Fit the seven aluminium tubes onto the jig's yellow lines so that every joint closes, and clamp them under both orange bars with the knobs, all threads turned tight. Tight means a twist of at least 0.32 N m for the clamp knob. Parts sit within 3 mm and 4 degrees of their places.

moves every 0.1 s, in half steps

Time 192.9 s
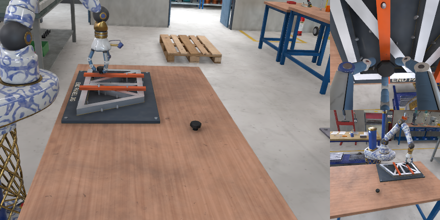C525 R434631642499600499463498407054t500466646i531519646m470517646e384512615

R498500498500420500500t500496501i503500500m496503500
R498500498500406500500m499501500
R498500498502394500500
R498498496502388500500m500499500
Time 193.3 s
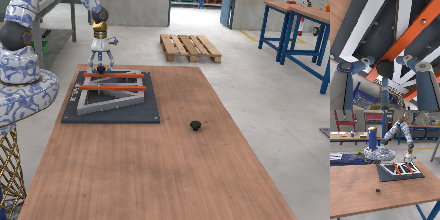C525 R434631642500600499536499407058t500464647i532518646m468519646e388510610

R500498496502388500500
R502500498502388500500
R502500500502388502500
R502500500500388502500
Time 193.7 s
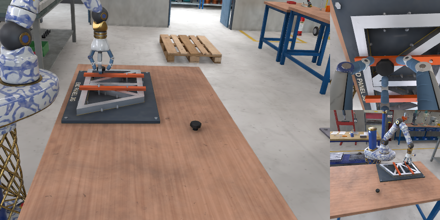C525 R434631641500600500590500457058t500464647i532518646m468518646e393509605

R502500500500388500500
R500498500500388500500
R500498500500390500500
R500500500502388500500
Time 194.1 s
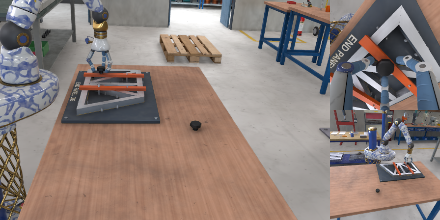C525 R434631642500600500586500550058t500464647i532518646m468518646e397508601

R500500500502390500500
R500500500500388500500
R500500500500390500500
R500500500500388500500
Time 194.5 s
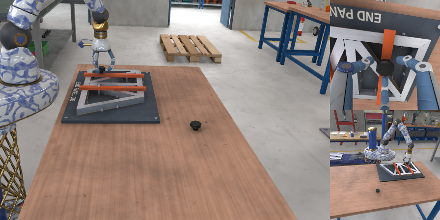C525 R434631642499600500518500598058t500464647i532518646m468518646e402509597

R500500498500388500500
R500500500502388500500
R500500500502388500500
R500500500500390500500
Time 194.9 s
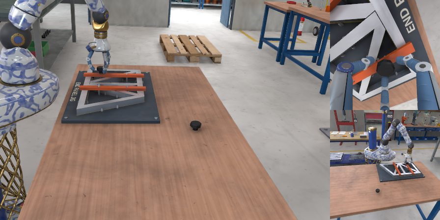C525 R434631641499600500437499578058t500464647i532518646m468518646e407510593

R498500500500390500500
R498500500502388500500
R500500500502392500500e529510473
R500500500502408500500
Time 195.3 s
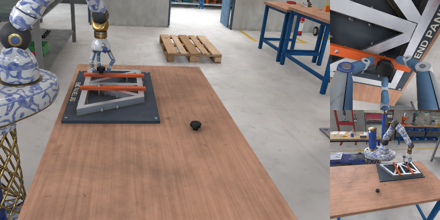C525 R434631642499600500400499506058t500464647i532518646m468518646e412512588

R500500500502432500500
R500500500500462498500
hold
R500498500500500500500
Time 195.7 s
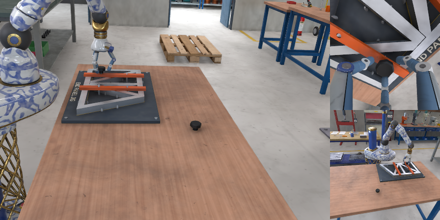C525 R434631642500600500402500482058t500464647i532518646m468518646e415513586

hold
Rt500503500i498499500m502499500
Rt500505500i496498500m504498500
R500500500500502500500t500505500
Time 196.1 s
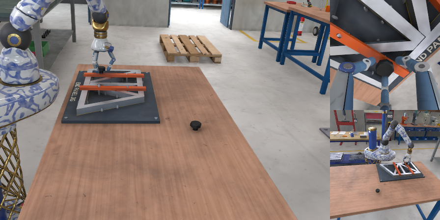C525 R434631642500600500402500482052t500467647i530517646m470517646e414512586

Rt500505500i496498500m504498500
R500500500500504500500t500505500i496498500m504498500
R500500500500506500500t500505500m504498500
R500500500500510500500t500503500i496498500m504498500
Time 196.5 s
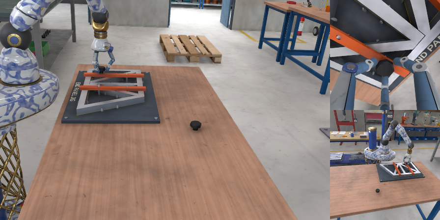C525 R434631642500600500401500485043t500472647i526515646m474515646e414512586

R500500500500520500500t500500499m504498500
R498500498500534500500i496498500m499500500
R498500498500556502500t500508497i493496497m507495497
R500500500500578502500t500522491i477487488m524486488
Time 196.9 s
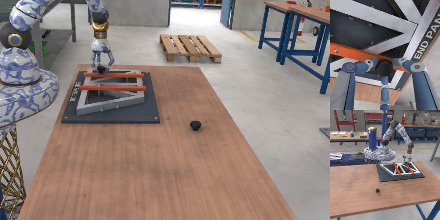C525 R434631641499600500401499513040t500472646i524513646m475514646e412512588

R500500500498596500500t500533483i465481476m537479475
R500498500498608500500t500535481i462479472m539477471
R500498500498614500500t500533481
R500498500498614500500
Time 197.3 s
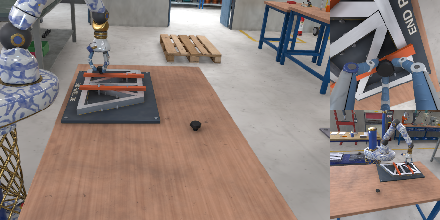C525 R434632641500600500449500586036t500475646i523513645m478515646e407510592

R500498500500612500500i462479472m537476471
R500498500500612500500
R500498500500614502500
R500498500500614502500
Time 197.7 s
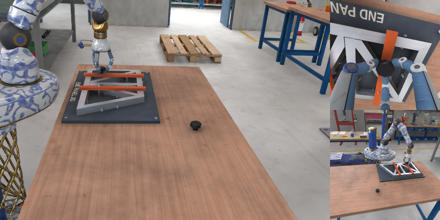C525 R434632641499600501533500594036t500475646i523513645m478514645e402509596

R502498500498614500500
R502498500498612500500
R502498500500612502500
R502498500500612502500
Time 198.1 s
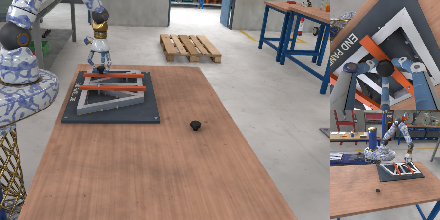C525 R434632642499600500593501536036t500475646i523512645m478514645e397509601

R502498500498614500500
R502498498498614500500i461480472m536475472
R502498498500614500500
R502498498500612500500
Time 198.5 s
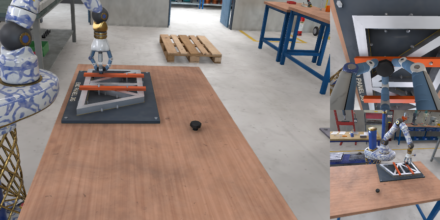C525 R434632642500600500587500451036t500475646i523513645m477514645e393509605

R502498498500612500500
R502498498500614502500
R502498498500614502500
R502498498498612500500
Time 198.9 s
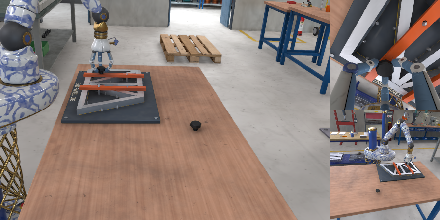C525 R434632642499600500519500402036t500475646i522513645m477513645e388510610

R500498498498612500500e481504517
R500498498500610500500
R500498498500592500500
R500498498500568500500
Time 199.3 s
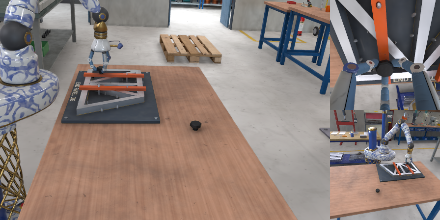C525 R434632642500600500446500416036t500475646i522513645m477513646e384512614

R500498498500538500500
hold
hold
Rt500525487i470484481m530480480
R500498498500498500500t500509497i489494496m511493496
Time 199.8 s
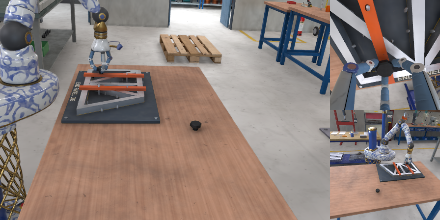C525 R434632642500600500438500422036t500475646i522513645m476513646e383512615

Rt500499500i500500501m500500501
R500498500500496500500t500499500i501501500m500501500
R500500500500492500500t500499500i501501500m500501500
R500500500500486500500t500499499i502501499m499501499
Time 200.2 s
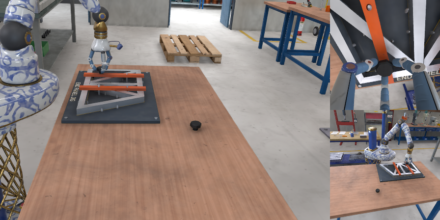C525 R434632642499600500440500420041t500472646i524515646m474514646e383512615

R500500500500472500500t500495500i505502500m496503500
R500500500500458500500t500491500i507503500m493505500
R500498500500438500500t500493500m495504500
R500498500502420500500t500496500i504502500m498502500
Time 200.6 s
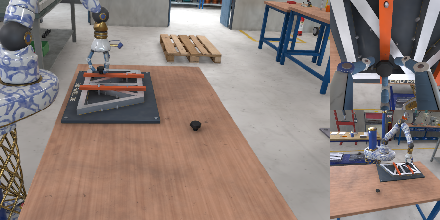C525 R434632642499600500470499405055t500464646i530517646m469518646e385511613

R500500498502404500500
R500500498500394500500
R500498500500390500500
R500500500502388500500
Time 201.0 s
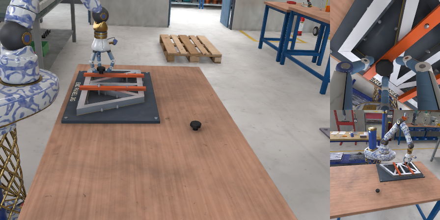C525 R434632642499600500546500411057t500463646i531518646m468519646e389510609

R500500500502388500500
R500498500500390500500
R500498500500390500500
R500500500502390500500
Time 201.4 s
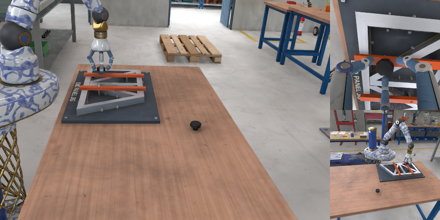C525 R434632641499600500598500478057t500463646i531518646m468519646e394509604

R500500500502390500500
R500500500500388500500
R500500500500388500500
R500500500502388500500
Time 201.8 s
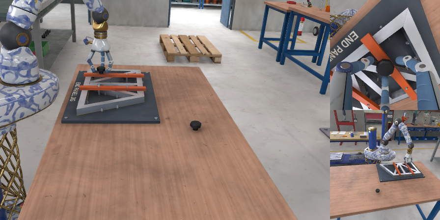C525 R434632642500600500586500551057t500463646i531518646m468519646e399509600

R500500498502390500500
R498500498500388500500
R498500500500390500500
R500500500500388500500
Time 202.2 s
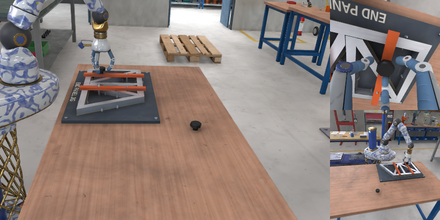C525 R434632641499600500508500600057t500463646i531518646m468519646e403509596

R500500500500388500500
R500498500502390500500
R500498500502388500500
R500500500502388498500
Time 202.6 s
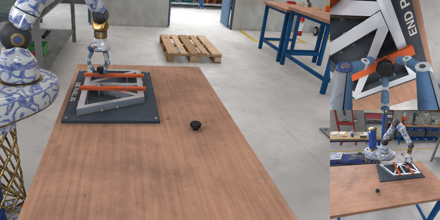C525 R434631641499600500429499570057t500463646i531518646m468519646e408510592

R500500500500388498500
R500500500500392500500
R500500500500410500500
R500500500500434500500
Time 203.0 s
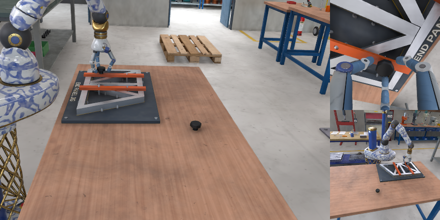C525 R434632641500600500400500498057t500463646i531518646m468519646e413512588

R500500500502464500500e515506487
R500500500502488500500
hold
hold
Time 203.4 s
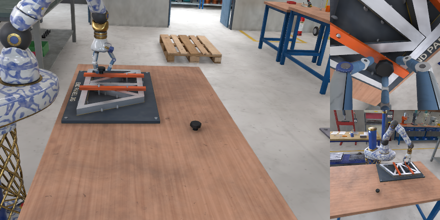C525 R434632641500600500402500482057t500463646i531518646m468519646e415512586

Rt500502500i499499500m502499500
R500500500500502500500t500504500i497498500m504497500
hold
R500500500500504500500t500504500i497498500m503498500
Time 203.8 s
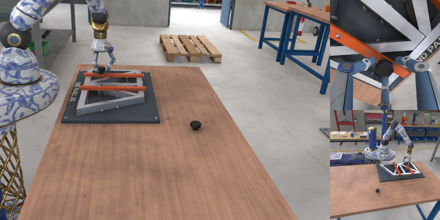C525 R434632642500600500402500483051t500466646i529517646m471517646e415512586

R500500500500506500500t500504500i497498500m504498500
R500498500500510500500t500504500i497498500m504498500
R500498498500522500500t500504500i497498500m504498500
R500500498500534500500t500504500i497498500m504498500
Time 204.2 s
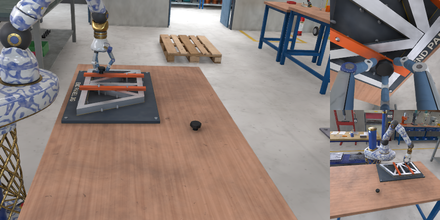C525 R434632642500600500400500492043t500471646i526515646m475515646e414512587

R500500500498556502500t500499500i497498500m499500500
R500500500498578502500i497498501
R500500498500596500500t500501500i500501500m501498500
R500500500500608500500t500514495i484492493m517489492
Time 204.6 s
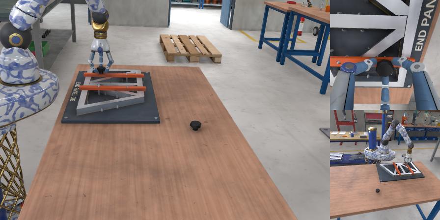C525 R434632641500600500412499548042t500471646i524512647m475516647e410510590

R500500502498612500500t500527488i470484481m532480480
R500500500498614500500t500533481i461479471m540476469
R500498500500612500500t500532482
R500498500500612500500i462481472m538475471
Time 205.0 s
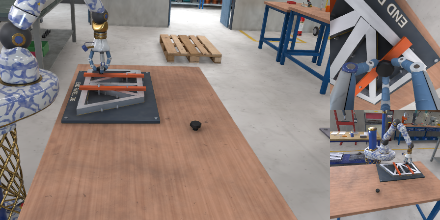C525 R434632641500600500469500595036t500475645i523511645m478515646e405509595

R500498500500614500500
R502498500500614500500
R502498500498614502500
R502498500498614502500
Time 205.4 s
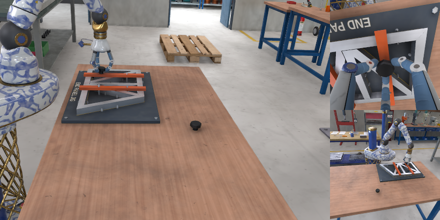C525 R434632642500600500553500585036t500475645i523511645m478515646e400509599

R502498500500612500500
R502498498500614500500
R502498498500614500500i461482472
R502498498498612500500
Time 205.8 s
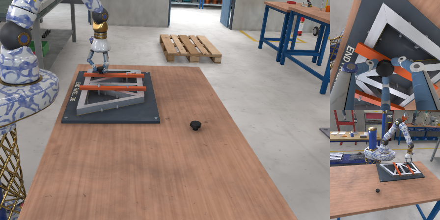C525 R434632642500600500600500503036t500474645i523510645m478515646e395509604

R502498498498612500500
R502498498500614500500
R502498498500612500500
R500498498500612500500
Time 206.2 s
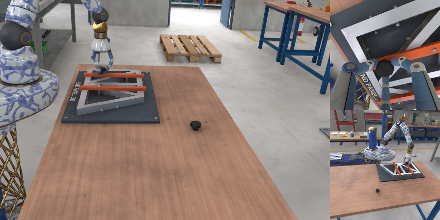C525 R434632642500600500567500426036t500474645i523510645m478515646e390510608

R500498498500614500500i461483472m537474471e483504515
R502498498500614500500
R500498498500614502500
R500498498500608500500
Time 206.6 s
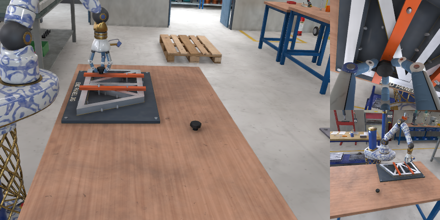C525 R434632642499600500486500401036t500474645i522511645m477515646e386511612

R500498498500590500500
R500498498500570500500
R500498500500538500500
hold
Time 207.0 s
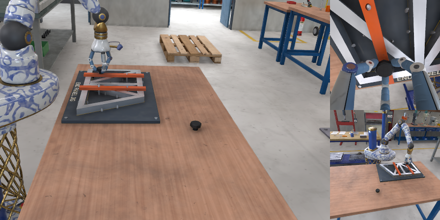C525 R434632642499600500438500421036t500474645i522511645m477514646e383512615

hold
Rt500524488i469486481m531480480
Rt500509497i488495496m512492496
R500498500500498500500t500499500i500500501m500500501
R500498500500496500500t500499500i501500500m499500500
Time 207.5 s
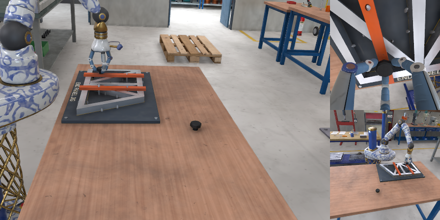C525 R434632642499600500439499421040t500472646i524512646m475515647e383512615

R500500500500492500500t500499499i501501499m499500499
R500500500500486500500t500499499i501501499m499501499
R500500500500474500500t500495500i505503500m496503500
R500500500500458498500t500492501i508505501m494504500
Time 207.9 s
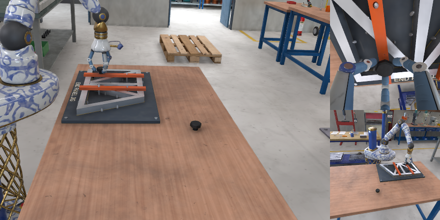C525 R434632642499600500452499412047t500469645i527515646m472517646e384512615

R500500500500438500500i506504501m495502500
R500498500500420500500
R500498500502404500500
R498500498500394500500
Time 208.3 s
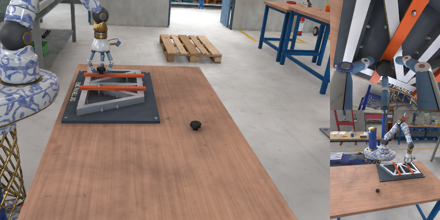C525 R434632642500600500516500401057t500464646i531518646m469518646e387511611

R500500500500390500500
R500498500502388500500
R500498500502388500500
R500500500500390500500
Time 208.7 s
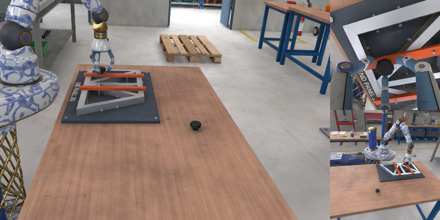C525 R434632642500600500585500448057t500464646i531518646m468518646e392509607

R500500500500388500500
R500500500500388500500
R500500498500388500500
R500500500500390500500
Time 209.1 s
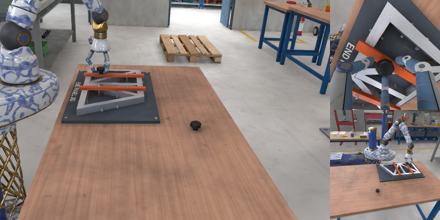C525 R434632642500600500595500531057t500464646i531518646m468518646e396509603

R500498500500390500500
R500498500500388500500
R498500500500388500500
R500500500500390500500
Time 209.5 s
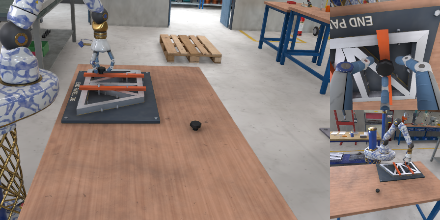C525 R434632642500600500539500592057t500464646i531518646m468518646e400509599

R500500500500390500500
R500500500500388502500
R500500498500388500500
R500500500502388500500
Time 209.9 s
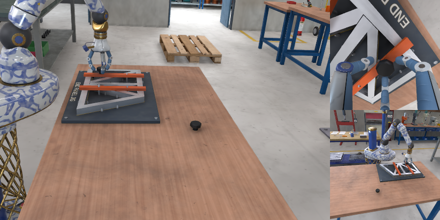C525 R434632642500600500455500589057t500464646i531518646m468518646e405509594

R498500500500390500500
R500500500500388500500
R500500500500388500500
R500498500500392500500e529510475
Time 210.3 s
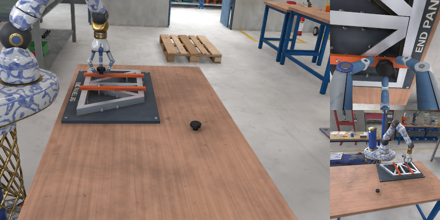C525 R434632642500600499403500525057t500464646i531518646m468518646e411511590

R500500500502410500500
R500500498502432500500
R498500500500464500500
R500500500
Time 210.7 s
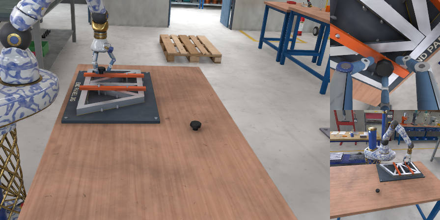C525 R434632642500600500402500483057t500464646i531518646m468518646e415513586

hold
R500500500500500500500
Rt500502500i498499500m502499500
Rt500504500i496498500m504498500
R500498500500502500500i496498500
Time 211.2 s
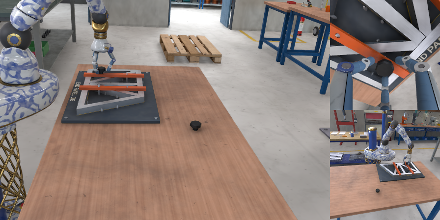C525 R434632642500600500402500482053t500466646i530517646m470518646e415513586

Rt500504500i496498500m504498500
R500500500500504500500t500504500i496498500m504498500
R500500500500506500500t500504500i496498500m504498500
R500500500500510500500t500504500i496498500m504497500
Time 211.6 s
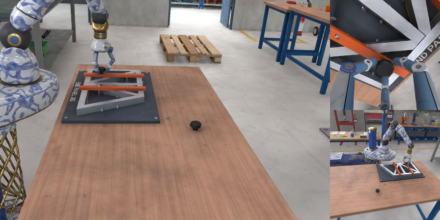C525 R434632642500600500401500485043t500470646i525514646m475515646e415513587

R500500500500522500500t500499500i496498500m504497500
R500500500500534500500t500500501i499500500m500499500
R500500500500556500500t500513496i484491493m515490493
R500500500500578500500t500526488i469483481m530482481
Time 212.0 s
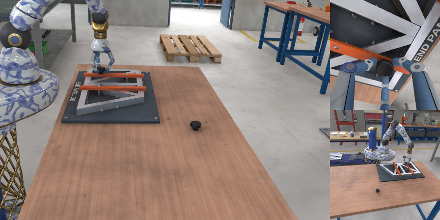C525 R434632642500600500401500513039t500472647i523513646m477514646e413512588

R500500500500596500500t500534481i460478469m539477470
R500498500500608500500
R500498500500614502500t500531482i461479470
R500498500500612502500
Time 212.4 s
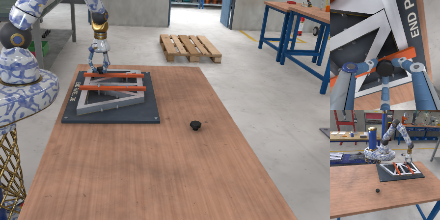C525 R434632642500600500432500573036t500474646i522512646m478514646e408510593

R500498500498612500500
R500498500498612500500
R500498500500612500500
R500498500500614500500
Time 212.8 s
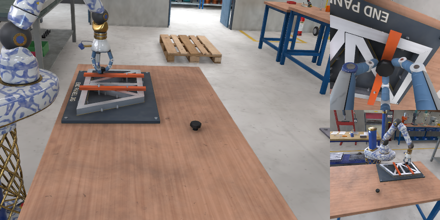C525 R434632642500600500522500597036t500474645i523512646m478514646e402509597

R500498500500614500500
R500498500500614502500
R502498500500612502500
R502498500498612500500
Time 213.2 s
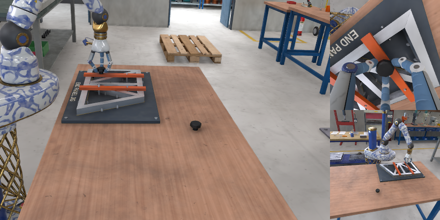C525 R434632642500600500589500545036t500474645i523512646m478514645e398509601

R500498498500612500500i460480470m537476471
R500498498500614500500
R500498500500614502500
R500498500500612502500
